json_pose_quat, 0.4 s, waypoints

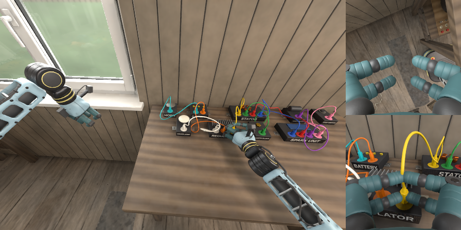R 592 -246 66, 97 18 -14, 18 -98 1, 0, tips 19 -5 106, 19 6 106, -19 11 107, -19 -9 106. L 478 377 145, 17 -6 -98, -34 -94 0, 22, tips 19 19 109, 19 -19 109, -19 -19 109, -19 19 109. Base. Camera 132 9 529, 74 6 -67, 8 -100 0
{"right": {"position": [0.592, -0.246, 0.066], "rotation": [0.055, -0.753, -0.072, -0.652], "gripper": 0.000, "thumb": [0.019, -0.005, 0.106], "index": [0.019, 0.006, 0.106], "middle": [-0.019, 0.011, 0.107], "ring": [-0.019, -0.009, 0.106]}, "left": {"position": [0.478, 0.377, 0.145], "rotation": [0.016, 0.981, -0.172, 0.088], "gripper": 0.022, "thumb": [0.019, 0.019, 0.109], "index": [0.019, -0.019, 0.109], "middle": [-0.019, -0.019, 0.109], "ring": [-0.019, 0.019, 0.109]}, "base": [0.000, 0.000, 0.000]}

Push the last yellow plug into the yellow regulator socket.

{"right": {"position": [0.592, -0.246, 0.067], "rotation": [0.055, -0.752, -0.072, -0.653], "gripper": 0.027, "thumb": [0.019, -0.021, 0.110], "index": [0.019, 0.022, 0.110], "middle": [-0.019, 0.022, 0.110], "ring": [-0.019, -0.020, 0.110]}, "left": {"position": [0.481, 0.376, 0.144], "rotation": [0.015, 0.981, -0.173, 0.087], "thumb": [0.019, 0.020, 0.109], "index": [0.019, -0.020, 0.109], "middle": [-0.019, -0.020, 0.110]}}
